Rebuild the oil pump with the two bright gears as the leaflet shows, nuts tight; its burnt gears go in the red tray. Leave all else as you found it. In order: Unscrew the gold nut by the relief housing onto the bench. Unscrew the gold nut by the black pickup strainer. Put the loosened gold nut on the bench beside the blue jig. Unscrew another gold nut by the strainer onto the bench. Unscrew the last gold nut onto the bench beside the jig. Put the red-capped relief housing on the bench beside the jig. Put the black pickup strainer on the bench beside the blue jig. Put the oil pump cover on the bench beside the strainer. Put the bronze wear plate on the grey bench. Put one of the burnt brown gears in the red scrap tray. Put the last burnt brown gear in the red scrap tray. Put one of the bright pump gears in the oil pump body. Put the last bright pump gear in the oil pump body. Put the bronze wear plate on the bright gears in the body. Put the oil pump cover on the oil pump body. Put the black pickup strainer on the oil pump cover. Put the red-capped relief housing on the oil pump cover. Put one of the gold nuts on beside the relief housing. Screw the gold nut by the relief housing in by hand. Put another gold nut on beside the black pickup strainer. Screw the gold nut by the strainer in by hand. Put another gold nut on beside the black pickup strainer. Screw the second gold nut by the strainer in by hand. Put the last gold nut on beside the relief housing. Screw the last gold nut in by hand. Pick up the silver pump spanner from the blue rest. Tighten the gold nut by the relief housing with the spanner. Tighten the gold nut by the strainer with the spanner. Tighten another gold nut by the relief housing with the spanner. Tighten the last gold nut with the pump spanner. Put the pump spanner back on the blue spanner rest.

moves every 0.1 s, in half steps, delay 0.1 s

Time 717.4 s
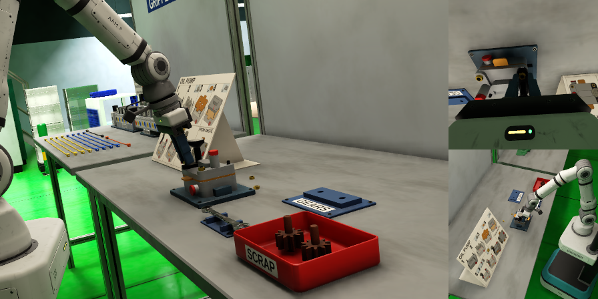C510 R468555548516598508457500590018e407437496

R510498493503500497500
R548500509511500480500
R549500523510500478500
R525500522
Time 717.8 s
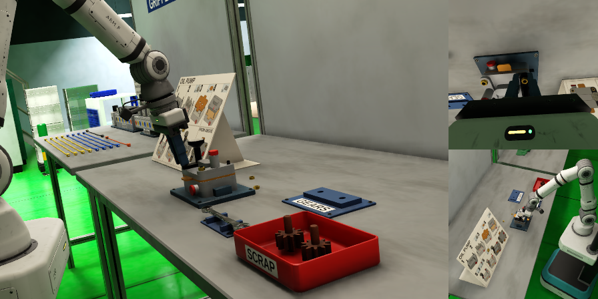C510 R471555549521597511456499590017e408437496

R486500508499500504500
R451500490491500519500
R448500478490500522500
R470500482494500514500
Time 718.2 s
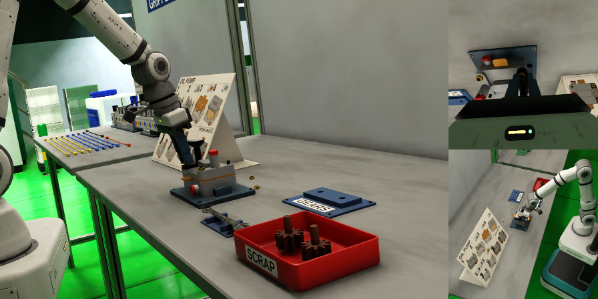C510 R468555548516598508457500590018e407437496

R510500493501500498500
R549498510509500481500
R549498523510500478500
R525498522507500488500
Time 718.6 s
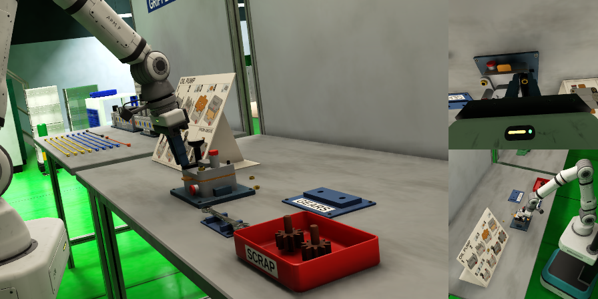C510 R471555549521597511456499590017e408437496

R488500508499500502500
R451500490491500519500
R446502479490500524500
R467500481494500514500
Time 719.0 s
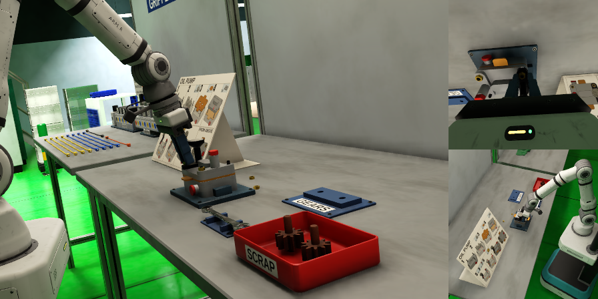C510 R468555548516598508457500590018e407437496

R508498493501500498500
R549498510509500481500
R549498523510500478500
R525498522507500488500
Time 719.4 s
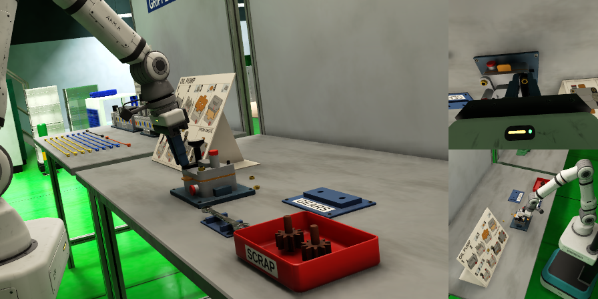C510 R471555549521597511456500590017e408437496

R488500508499500504500
R451502490491500519500
R448502478490500522500
R467500481494500514500
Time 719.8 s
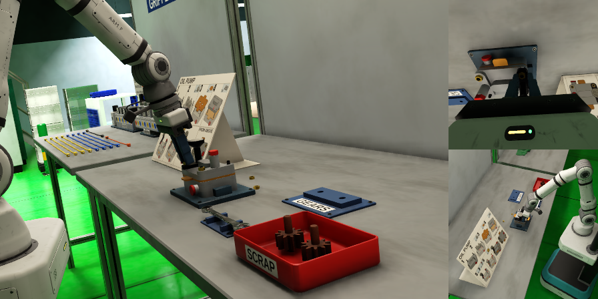C510 R468556548516598508457500590018e407437496

R508498493502500499500
R549498510511500482500
R549498523512500478500
R525498522
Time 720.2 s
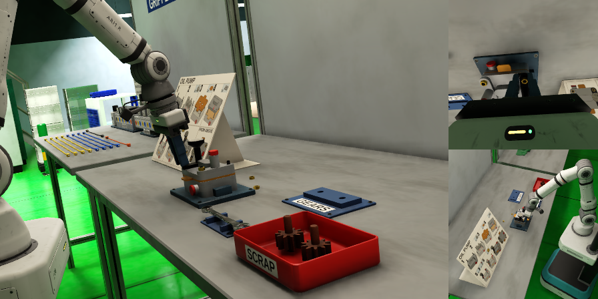C510 R471555549521597511456499590017e408437496

R486500508497500503500
R451500490489500520500
R446500474490500522500
R471500471496500514500
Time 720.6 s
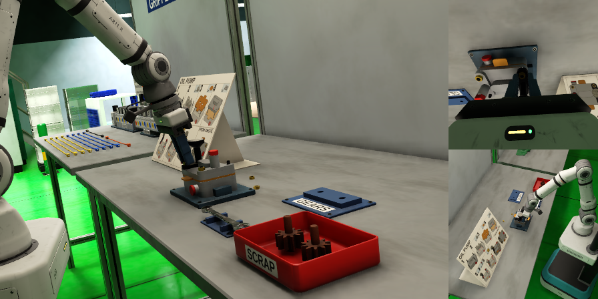C510 R468555548515599508457500590018e407437496

R503500482
R527500507
R524500524
R516500526
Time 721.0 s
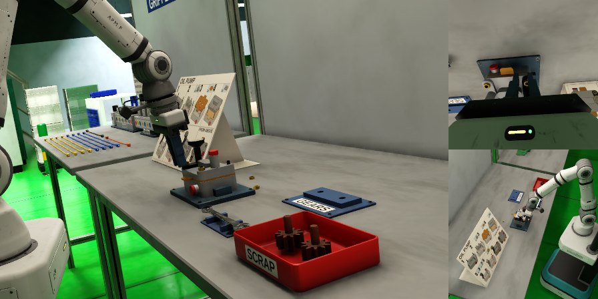C510 R468555547511599507456499590017e410438497

R493502511
R468498499
R469498488
R487498479500500500500
